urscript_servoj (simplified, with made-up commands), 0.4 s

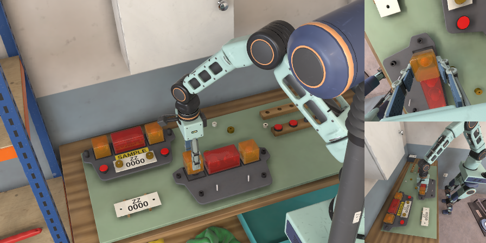R joints -27 45 6 91 -7 44 126, 501 285 104, 1 -1 -100, 100 0 1, 54. Torso joints 427. Base. Camera -565 561 1187, 74 -18 -64, -30 -95 -8
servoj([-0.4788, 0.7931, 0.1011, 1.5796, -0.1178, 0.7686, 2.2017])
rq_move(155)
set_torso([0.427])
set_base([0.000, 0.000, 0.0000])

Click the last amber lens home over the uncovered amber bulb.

servoj([-0.4815, 0.8173, 0.0950, 1.5849, -0.1193, 0.7387, 2.2018])
rq_move(174)
set_base([0.000, 0.000, -0.0001])
